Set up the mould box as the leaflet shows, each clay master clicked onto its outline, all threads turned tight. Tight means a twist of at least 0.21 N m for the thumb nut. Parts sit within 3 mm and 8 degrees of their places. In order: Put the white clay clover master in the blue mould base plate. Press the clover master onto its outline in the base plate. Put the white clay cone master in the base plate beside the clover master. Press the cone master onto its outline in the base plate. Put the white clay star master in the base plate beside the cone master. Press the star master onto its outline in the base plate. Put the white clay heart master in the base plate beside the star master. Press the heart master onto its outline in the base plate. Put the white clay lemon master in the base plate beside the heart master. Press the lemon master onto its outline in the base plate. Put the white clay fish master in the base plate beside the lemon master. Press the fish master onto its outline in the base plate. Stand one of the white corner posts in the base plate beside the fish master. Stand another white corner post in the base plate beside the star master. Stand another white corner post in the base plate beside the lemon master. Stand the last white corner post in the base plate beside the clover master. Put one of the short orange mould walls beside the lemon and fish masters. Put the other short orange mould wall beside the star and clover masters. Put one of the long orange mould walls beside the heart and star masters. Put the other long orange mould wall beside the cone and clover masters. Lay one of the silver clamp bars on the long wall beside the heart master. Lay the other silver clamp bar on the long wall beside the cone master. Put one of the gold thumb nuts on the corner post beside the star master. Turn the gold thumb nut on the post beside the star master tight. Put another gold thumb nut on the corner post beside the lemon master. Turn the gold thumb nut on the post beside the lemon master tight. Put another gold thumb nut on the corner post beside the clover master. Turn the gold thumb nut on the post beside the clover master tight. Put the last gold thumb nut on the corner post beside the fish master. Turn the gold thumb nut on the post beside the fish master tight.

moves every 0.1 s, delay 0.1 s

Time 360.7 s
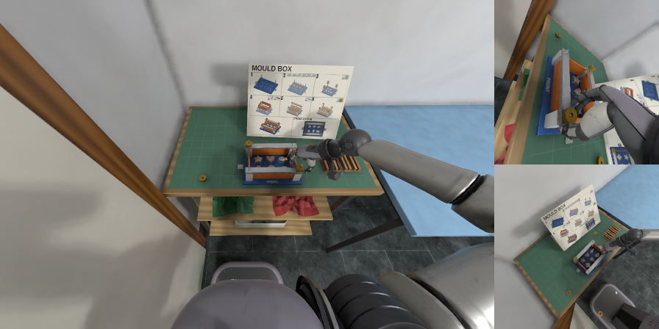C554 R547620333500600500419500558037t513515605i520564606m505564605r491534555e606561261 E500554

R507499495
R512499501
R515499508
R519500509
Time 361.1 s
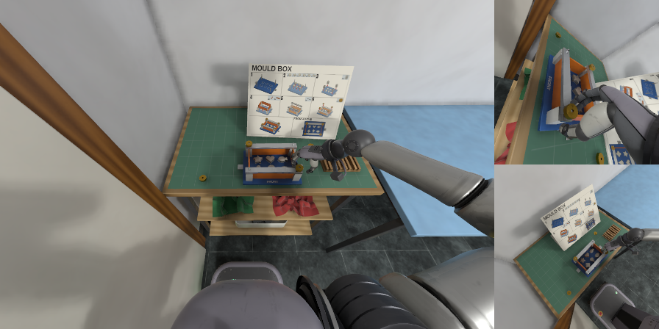C554 R550620334500600500419500558038t513515605i521566606m505564605r491534555e606562259 E500554

R523500503
R523500493i499495499
R520500483
R510500476i499492499
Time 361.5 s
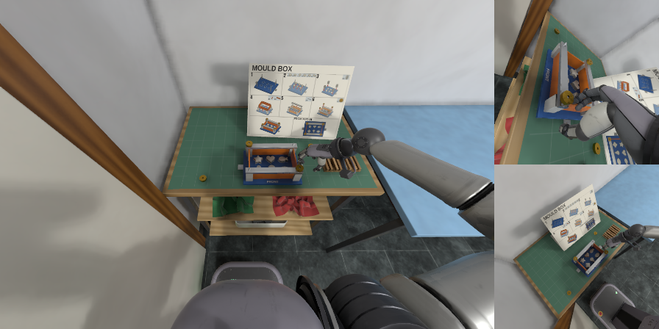C554 R557620333500600500419500559038t513515605i520567605m505564605r491534555e608564255 E500554

R499499473i500493499
R488499472
R481499475i500501500
R474500482i500503501
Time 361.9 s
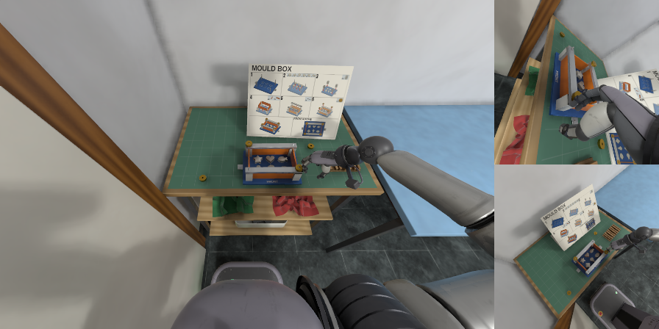C554 R556620326500600500419500558034t513515605i519560604m505562605r491534555e610569249 E500554

R469501492
R470501507m501503501
R476500520e491481532
R487500525
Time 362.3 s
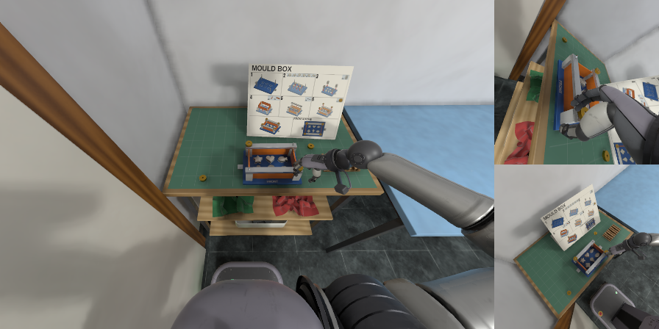C554 R548620325500600500419500558036t513515605i520563605m505564605r491534555e609565253 E500554

R496500524
R501499519
R502499514
R502499508
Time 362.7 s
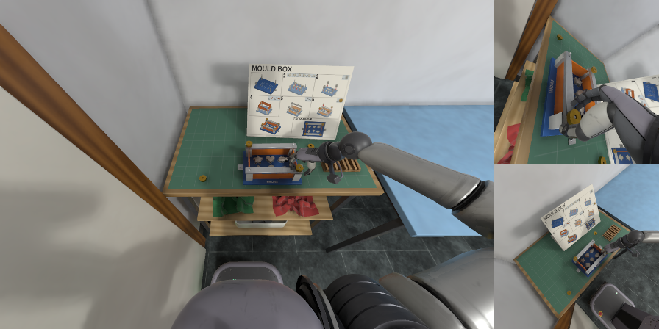C554 R547621332500600500419500558036t513515605i520563605m506564605r491534555e607563259 E500554

R501499505
hold
hold
hold
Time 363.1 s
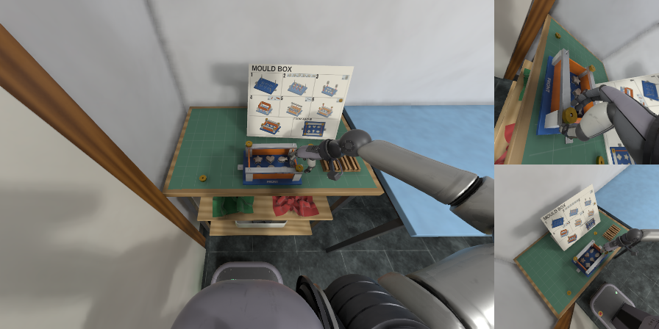C554 R547620333500600500419500558036t513515605i520563605m506564605r491534555e606562260 E500554

hold
R499500500500494500500
R499500500500488500500
R499500500500478499500
R499499500500472500500
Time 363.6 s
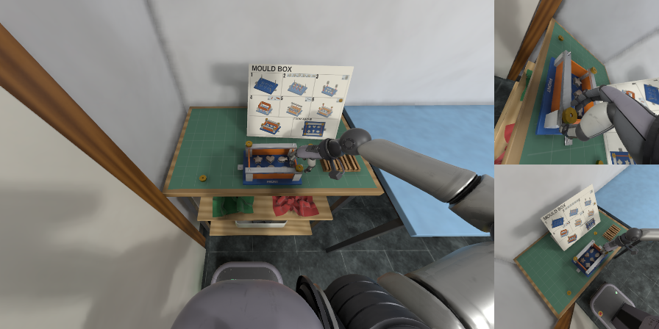C554 R547621333500600500413500549036t513515605i520563605m506564605r491534555e605562262 E500554

R499499500500471500500
R499499500500475501500t500505500i500495500m500495500
R499499500500484500500
R499499500t500505500i500495500m500494500
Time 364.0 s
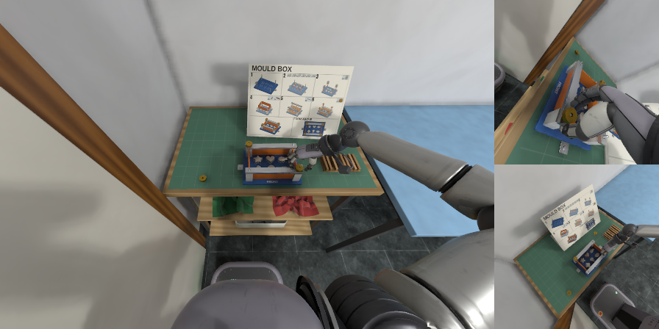C554 R547621333500600499403500524030t513518605i520560606m506561605r491534555e603561266 E500554

R499500499t500505500i500494500m500494500
Rt500504500i500494500m500494500
R499500499500499500500t500505500i500494500m500494500
Rt500506499i500496499m500497499
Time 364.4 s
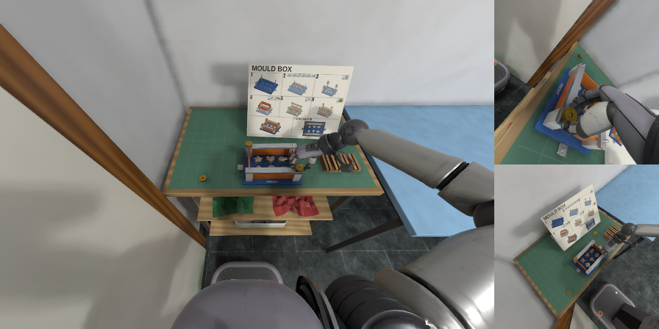C554 R547621333500600500402500521023t513521605i520556606m506556606r491534555e603561267 E500554

Rt502520493i499490496m499491495r500500498
Rt504533485i498483493m499485492
Rt504536482i497481492m499483491r500500497
Ri497480493m500484493
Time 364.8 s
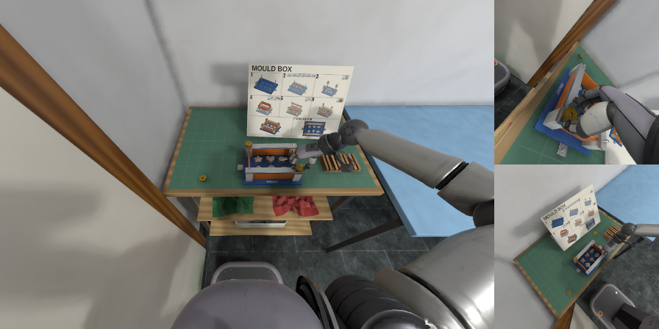C554 R547621333500600499402500521018t513523604i520555605m505554604r491534553e603561267 E500554

Ri497480492r500500498
Rr500500498
R499500499t506534483m498483492r500500498
R499501499500502500500
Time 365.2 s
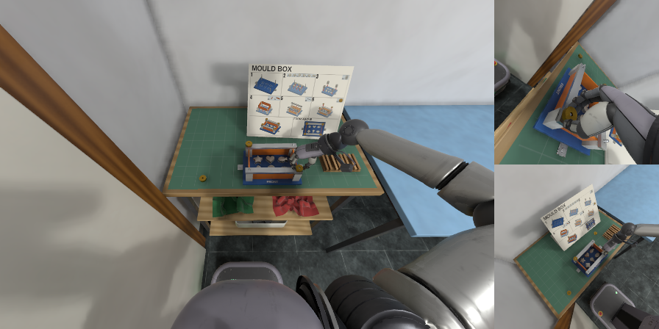C554 R547621333500600499402500521018t511524604i521555605m507554605r491534551e603561267 E500554

R499501499500510500500r500501498
R499500499500521500500
R499501499500536499500e509504480
R499501499500548499500t508535483r500501498
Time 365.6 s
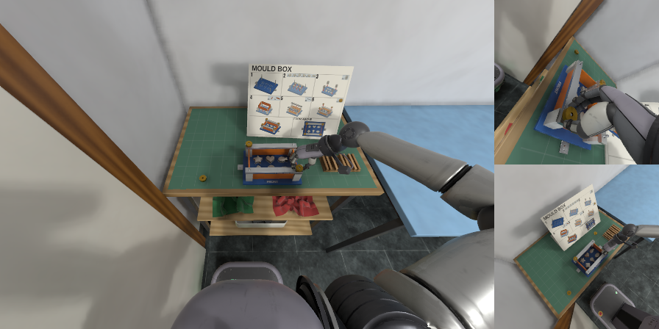C554 R547621333500600499407501538018t511524604i521555605m506554605r491535549e604561264 E500554

R499500499501555500500
R499500499501557501500
R498500499501557501500
R498501499501558501500
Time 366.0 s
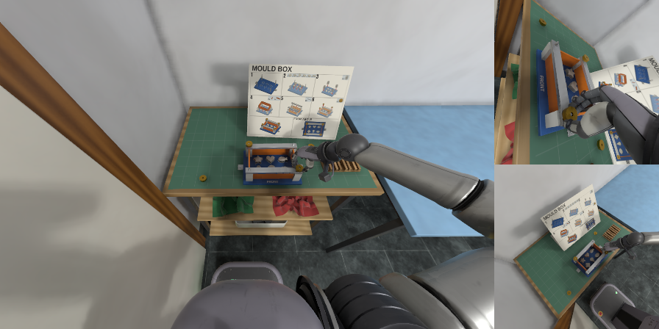C554 R548621333501600499444502583018t511524604i521555605m505554605r491536547e607561258 E500554

R498500500501560500500
R498500500501564500500e487486527
R498500500502566500500
R498500500502567499500
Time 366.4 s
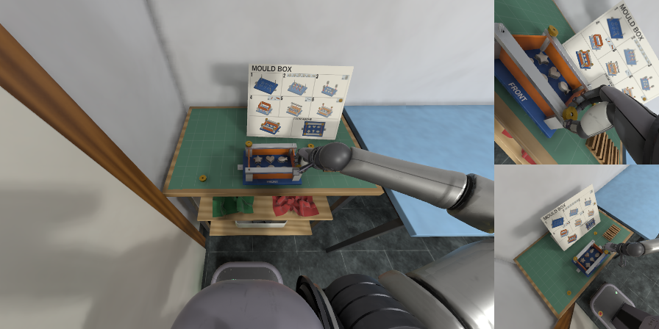C554 R547621333500600498507502600018t511524604i521555605m505554605r491536547e603557265 E500554

R498500500502568499500
R499500500502568499500t509535482i496480492
R499500500501568499500
R499500501501568499500e458495544
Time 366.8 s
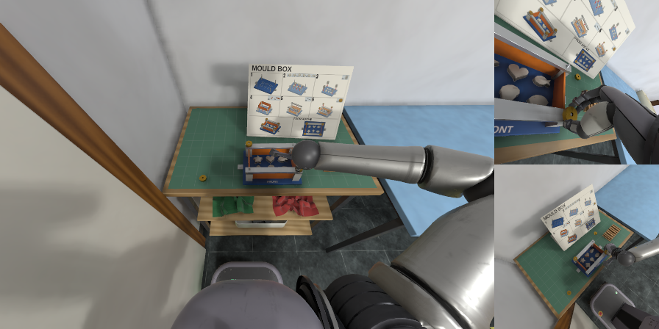C554 R548621333499600499572501570018t512524604i518555605m505553605r491536547e592551280 E500554

R498500501500564499500
R498500501500554498500
R498500500500541499500
R498500500500527499500e482496512
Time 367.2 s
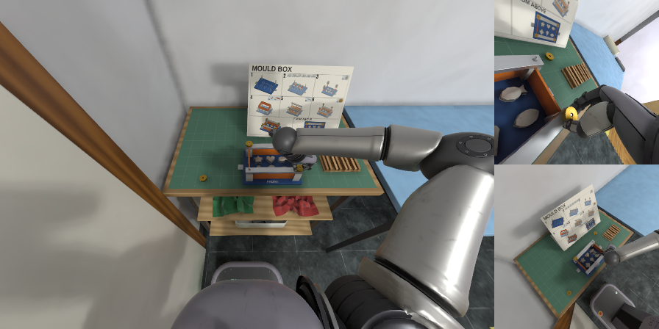C554 R548621333500600500598500521018t511523604i517555605m505553605r491536547e584550288 E500554

R499500500500516499500
hold
hold
hold
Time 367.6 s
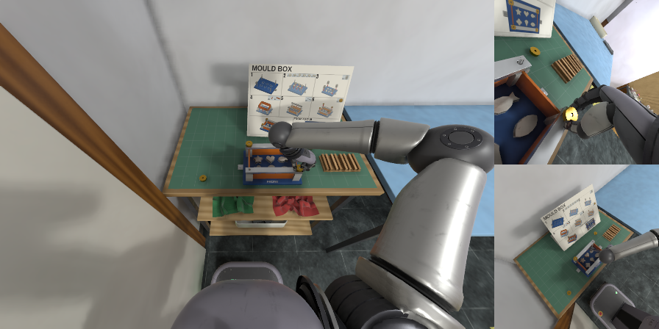C554 R548621333500600500600500504018t510524604i517555605m505554605r491536547e579549291 E500554

hold
Rt508525491i500487496m499489496
Rt502506499i500497499m500497499
Rt500499500i500501500m500501500
R499500500t500498500i499503500m500502500
Rt501497500i499504500m500503500
Rt501494500i499505500m500505500r500500501
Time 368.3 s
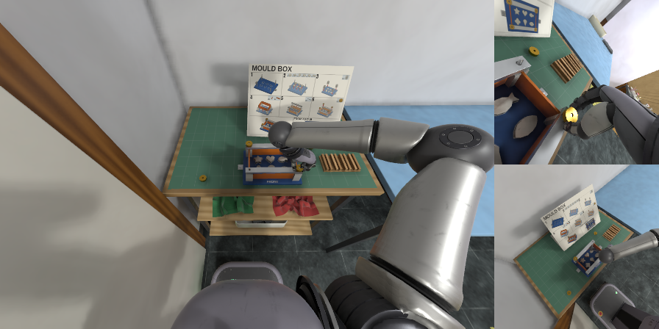C554 R548621333501600500600499503023t509521604i518557605m505556605r491536547e579549291 E500554

Rt503489500i501510500m500510500r500499504
Rt503492500i502506500m500508500
Rt502496500r500499505
Rt501500500r500499504
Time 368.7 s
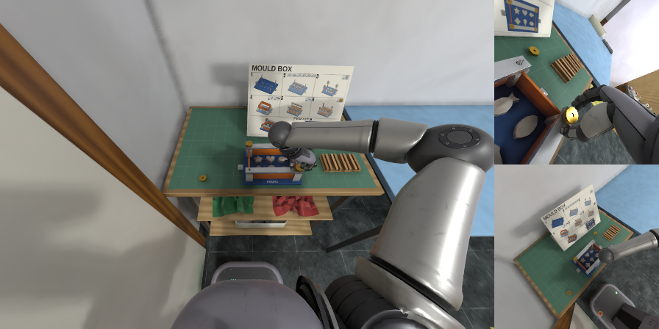C554 R548621333501600500600499503039t511513604i518565605m505564605r491535550e579549291 E500554

Rt501501500i501500500r500499504
hold
R498495500
R497485500500499500500
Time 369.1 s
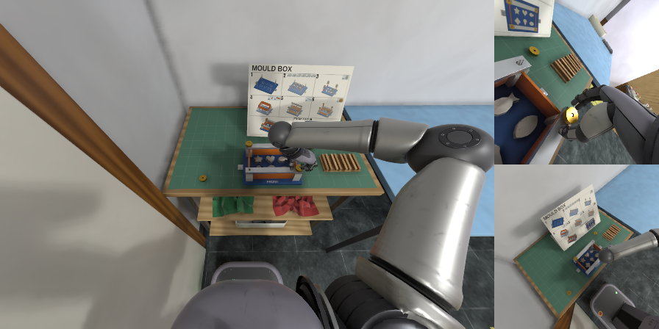C554 R548621333501600500600499503040t512513604i520565605m505566605r492534555e579549291 E500554

R490477500500494500500t500499500i500502500m500501500e496483495
R473477499500483500500
R455482498500471500500i500501500
R442490499500463500500
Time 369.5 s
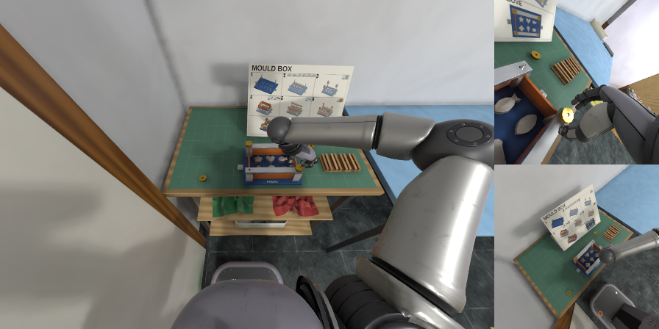C554 R545616333500600500600500508041t512512604i520566605m505566605r492534555e577545290 E500554

R436495499500458500500e474491511
R434498499500457500500e474495512
R434499498500457500500e474496511
R433499498500457501500e473497510
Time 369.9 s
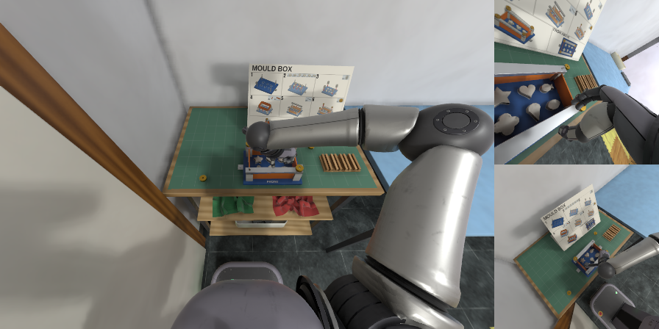C554 R524614333501600500584500554042t512512604i520566605m505567605r492534555e567541294 E500554

R433499498500457501500e473498509
R433500498500456501500e474500509
R434500499500456500500e475501509
R434500499500456500500e475503509
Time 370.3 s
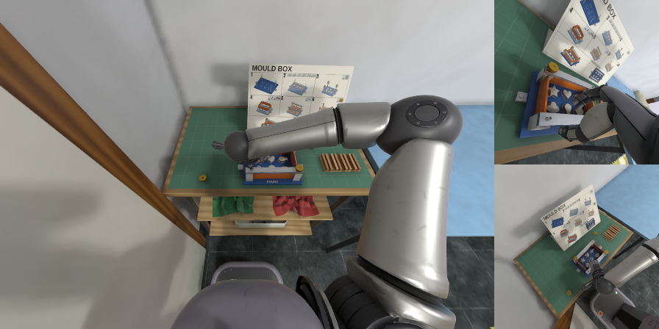C554 R503614333500600500551500586042t512512604i520566605m505567605r492534555e558541297 E500554

R434499499500457500500e476504508
R434499499500457501500e476506508
R434500499500457501500e476508508
R434503499500457501500e475510508
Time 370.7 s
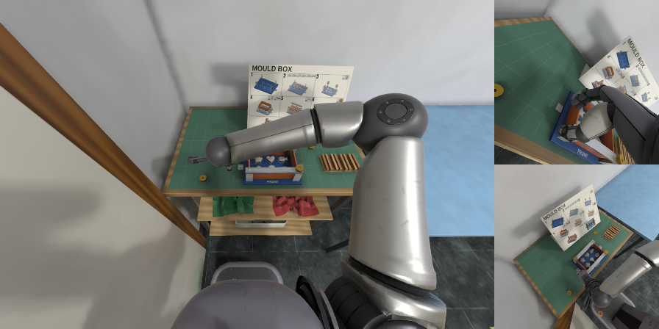C554 R485614332501600499512500599042t512512604i520566605m505567605r492534555e552542299 E500554

R436510499500458501500e474517510
R442523499500462501500e473524511
R452535499500468501500e475528511
R468542500501478501500e479530510
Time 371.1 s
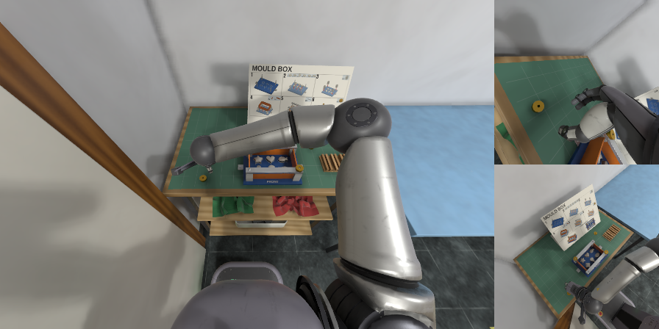C554 R463618332501600499462501593042t512512604i520566605m505567605r492534555e542548303 E500554

R482540499e485527508
R492531499500494500500
R497521499500498500500
R499512499
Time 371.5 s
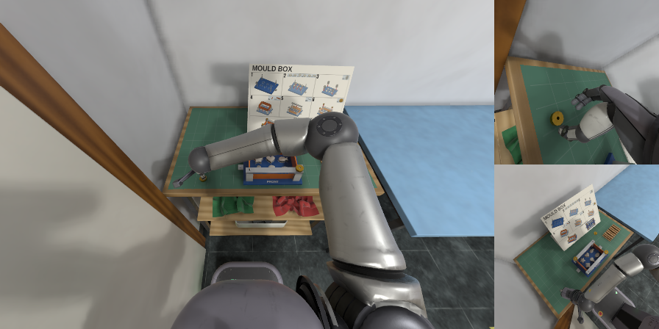C554 R457629332500600500449500586042t512512604i520566605m505567605r492534555e538555304 E500554

R499507500
R500503500
R500502500
hold
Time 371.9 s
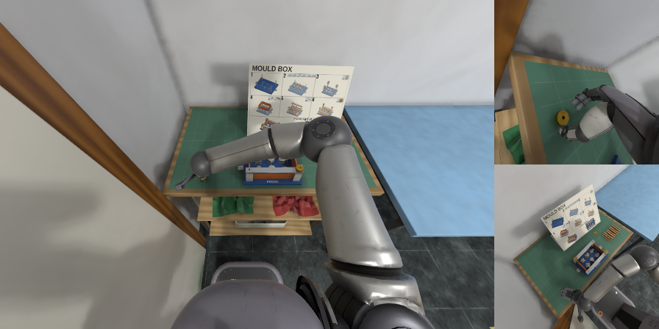C554 R457632332501600500449500586042t512512604i520566605m505567605r492534555e538557305 E500554

hold
hold
R500502499500505500500
R500504499500510500500
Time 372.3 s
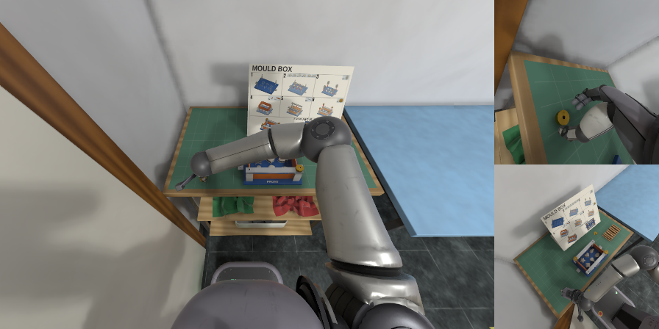C554 R457632332500600500449500586042t512512604i520566605m505567605r492534555e537557305 E500554

R500509499500515501500
R500512500500517501500t500504500i500496500m500496500
R500514499500514500500t500505500i500495500m500495500
R500513499t500505500i500495500m500495500
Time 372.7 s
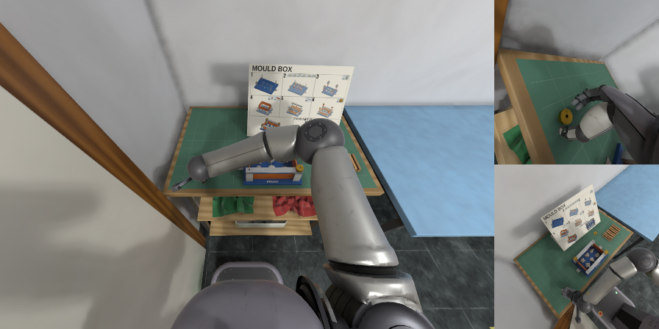C554 R457636332500600499464500593037t512514604i520564605m505564605r492534555e534559305 E500554

R500510499t500504500i500495500m500495500
Rt500504500i500495500m500495500
Ri500495500m500495500
Rt500504500i500495500m500495500
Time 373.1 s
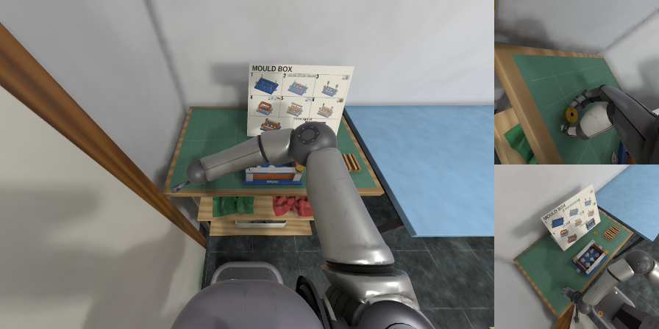C554 R457638332500600499467501594026t513519604i520558605m505558605r492534555e533560305 E500554

Rt500504500i500495500m500495500
Rt500504500i500495500m500495500
Rt500501500i500499500m500499500
Rt501506499i500498499m500498499r500500499
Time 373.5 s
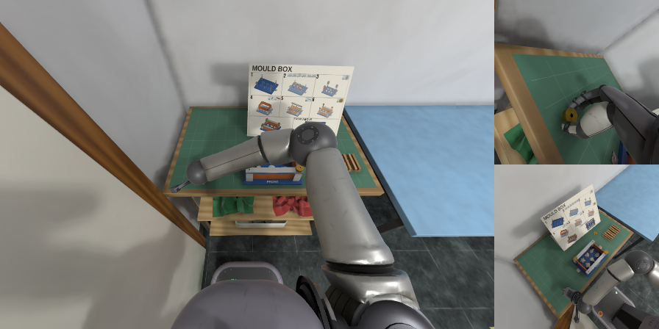C554 R457638332500600500467500594023t512519605i520555606m505555606r492534555e533560305 E500554

R500498500t501511497i499496498m500496497r500500498
R500488500t501512497i499495498
R500475500t501513497i499494499m500494498r500500498e507487498
R502457500501497500500t501512497r500500498e514477496
R506445499500493500500i499493498r500500498e522471494
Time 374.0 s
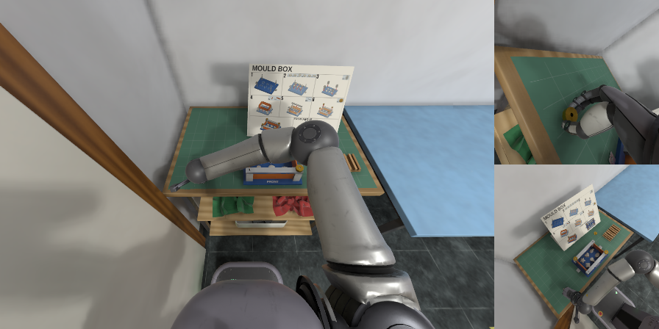C554 R457634332500600499467501594020t513522604i520555605m506554605r492534553e534557304 E500554

R513444499500487500500r500500498e532471493
R519452499500481500500
R524467499500477500500r500500498
R526479499500476500500
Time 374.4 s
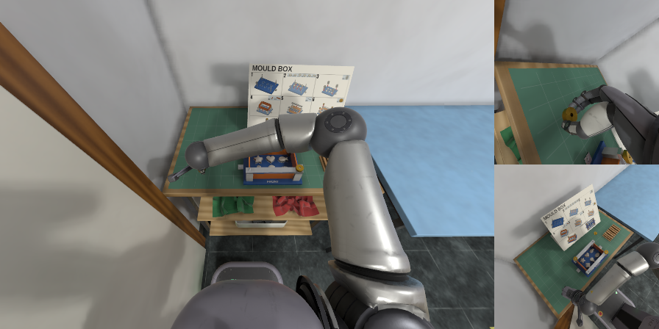C554 R461618332500600500454500589020t513522604i520555605m506554605r492534551e545549302 E500554

R526489499500475500500
R526495499500475500500r500501498
R526498500500474500500
R527499500500474500500
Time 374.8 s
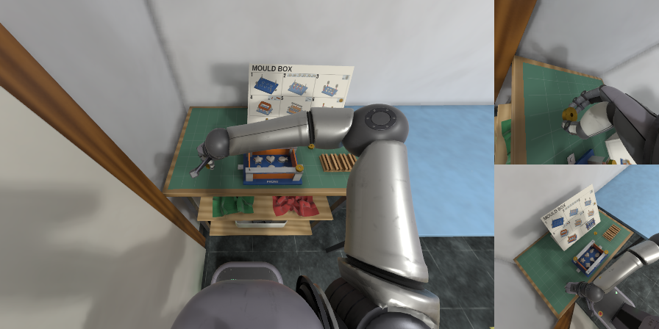C554 R469615332500600500432500573020t513521604i520555605m506554605r492534549e558548300 E500554

R527499500500474500500e533512493
R526499499500475500500r500501499e532516493
R526499499500475500500
R526499500500474500500
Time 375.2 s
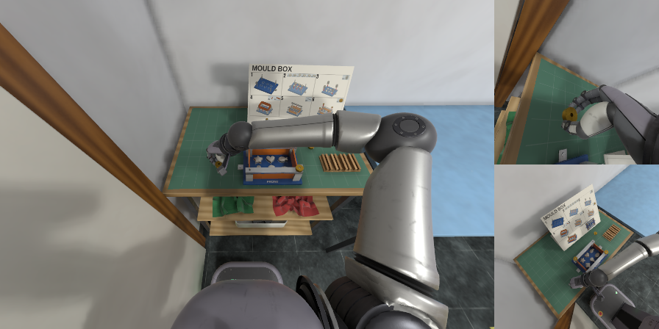C554 R478614332500600499415501552020t513521604i520555605m506554605r491535547e568552298 E500554

R526499500500474500500
R526500500500474500500
R526500499500474500500
R526500499500474500500
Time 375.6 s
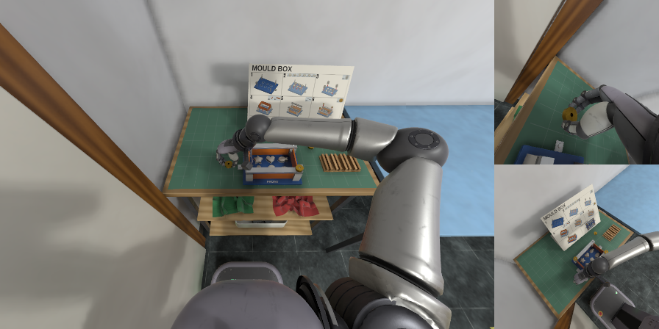C554 R486614332500600499404501527020t513521604i520555605m506554605r491536547e575558296 E500554

R525499499501474500500
R524499499501475500500
R522499499500477500500
R521501500500479500500
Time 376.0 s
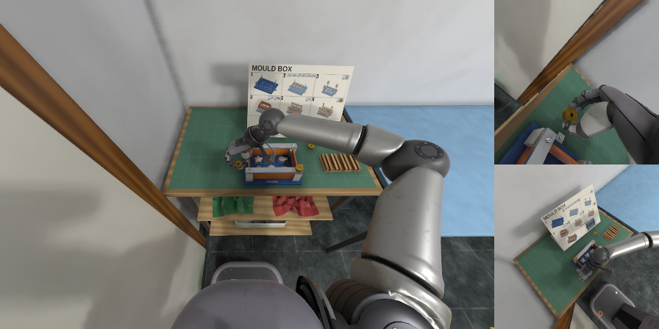C554 R494614332501600500400501500020t513521604i520555605m506554605r491536547e579563294 E500554

R519502499500481500500
R516502499500483500500e503510499
R512502499500487500500e501508500
R508503499500491500500e501507500
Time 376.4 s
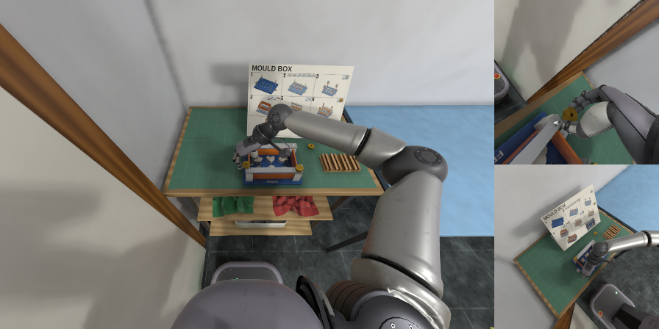C554 R501615332500600500402500479020t513521604i520555605m506554605r491536547e580566294 E500554

R505503500
R503502500500497499500
hold
R500500499
